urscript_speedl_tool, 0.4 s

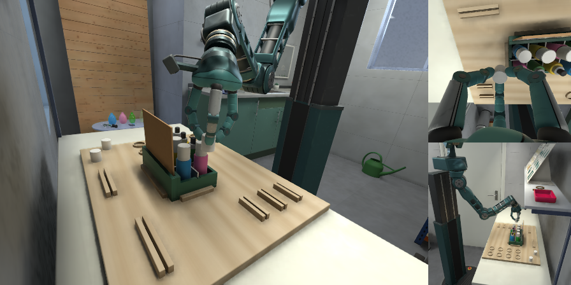R 1 128 378, -5 99 -11, -2 11 99, 22, tips 0 -19 152, 18 10 152, -16 9 152. Base. Camera 1158, 3 35 94, 100 -8 0

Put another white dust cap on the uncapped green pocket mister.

speedl(in_tool([0.073, 0.182, -0.040, -0.01, -0.02, -0.04]), a=5)
rq_move(243)
set_thumb([0.000, 0.000, 0.000])
set_index([0.000, 0.000, 0.000])
set_middle([0.000, 0.000, 0.000])
set_base([0.000, 0.000, 0.000])
